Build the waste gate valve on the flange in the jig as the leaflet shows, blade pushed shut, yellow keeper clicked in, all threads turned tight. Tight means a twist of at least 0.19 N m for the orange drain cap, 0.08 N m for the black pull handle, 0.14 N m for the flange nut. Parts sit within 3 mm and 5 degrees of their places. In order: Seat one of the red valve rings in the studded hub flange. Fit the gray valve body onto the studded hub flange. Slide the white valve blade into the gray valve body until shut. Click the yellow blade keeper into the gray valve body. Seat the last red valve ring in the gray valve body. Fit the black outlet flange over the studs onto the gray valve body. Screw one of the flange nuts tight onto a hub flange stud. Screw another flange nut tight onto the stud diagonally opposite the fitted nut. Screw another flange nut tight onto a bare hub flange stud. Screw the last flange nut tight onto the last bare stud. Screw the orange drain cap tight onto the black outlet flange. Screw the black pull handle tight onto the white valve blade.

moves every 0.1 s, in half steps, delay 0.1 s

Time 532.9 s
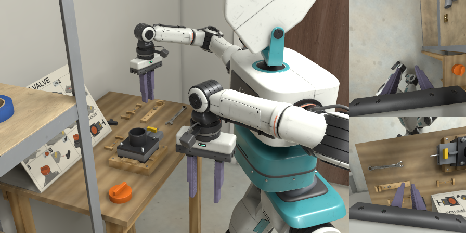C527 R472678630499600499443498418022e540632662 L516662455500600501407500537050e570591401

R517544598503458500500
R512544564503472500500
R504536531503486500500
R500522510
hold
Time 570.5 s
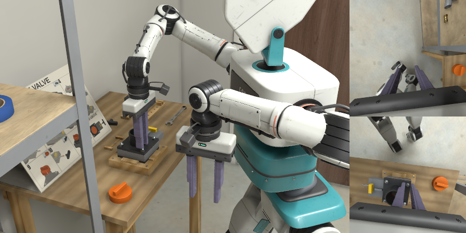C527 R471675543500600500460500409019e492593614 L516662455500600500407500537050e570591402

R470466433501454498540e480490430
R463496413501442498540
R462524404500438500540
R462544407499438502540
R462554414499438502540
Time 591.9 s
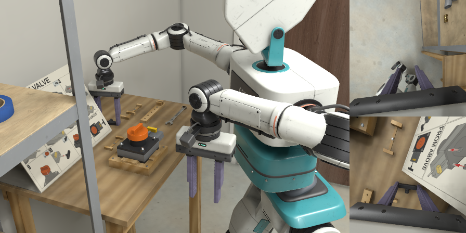C527 R432700622500600500402500519063e503618642 L516662455500600500407500537050e570591402

R536448485e530480523
R566446472500496500500
R573454469500472500500
R565468473500446497500
R555480476500426497500
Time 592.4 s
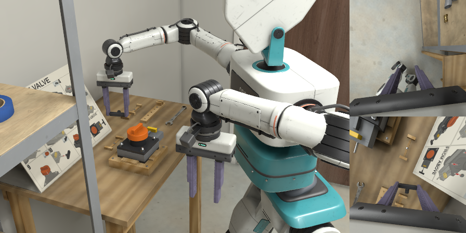C527 R445687616499600500400499505063e514616650 L516662455500600500407500537050e570591402

R550486480501412498500
R549486481501406498500
R550488480500406497500e525502514
R548492479500406497500
R548494479501406498500
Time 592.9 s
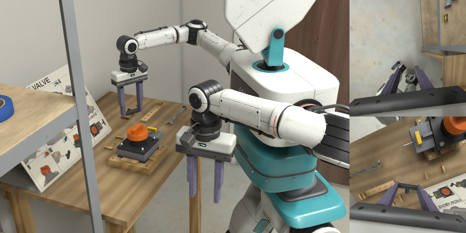C527 R459683611499600500431500428063e521618654 L516662455500600500407500537050e570592402

R550498480500406500500
R550500480498406499500
R550500480500406497500
R550502480501406498500
R549508481501406498500
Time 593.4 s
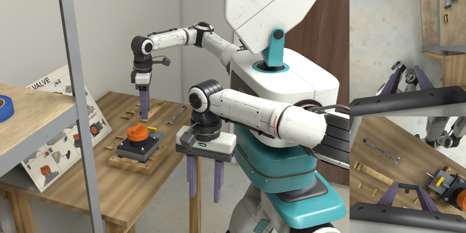C527 R473682605499600500515500401063e527623658 L516662455500600500407500537050e570591402

R547510480500406500500
R547516480498406499500
R545520483500410497500
R530524490500434500500
R515526494500462500500
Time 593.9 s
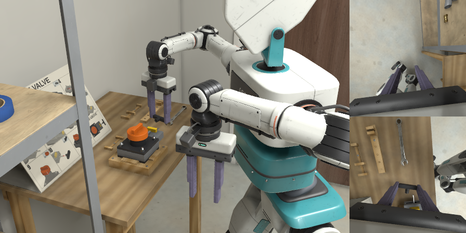C527 R485686600500600500585500447063e531626659 L516662455500600500407500537050e570591402

R507518498500482500500
hold
hold
hold
hold
hold
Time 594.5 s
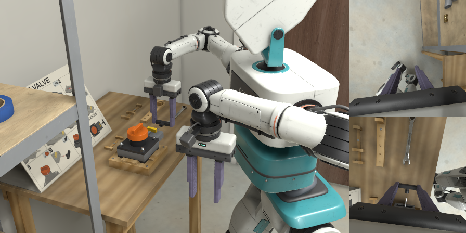C527 R487689599499600500591501458063e532627660 L516662455500600500407500537050e570591402

hold
R497500490
R494500481500502500500
R493500480
R492500484e482482491
R492500487498500499500
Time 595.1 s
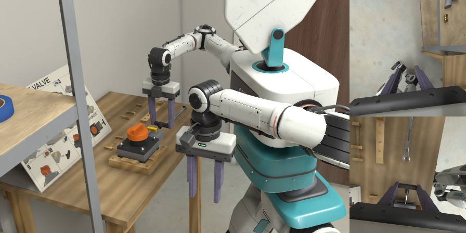C527 R485690596500600500590500457063e527624658 L516662455500600500407500537050e569591402

R494500488
R497500490
hold
hold
hold
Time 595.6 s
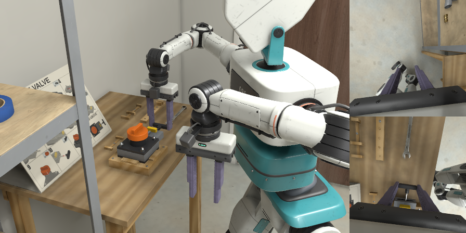C527 R484689594500600500590500457063e525622657 L516662455500600500407500537050e569591401

hold
R500500497
R496500495
R496500495498500496500
R498498496493500490500
R500500497488502479500
R500500497486502472500
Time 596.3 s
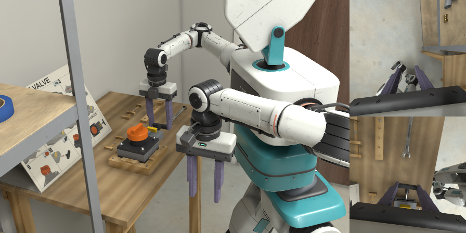C527 R484689594507600497590493457063e523622656 L516662455500600500407500537050e569591402

R499500494482502467500
R499498494482500464500e472486484
R501498496483500465500
R498498496486500469500
R501500496486502475500
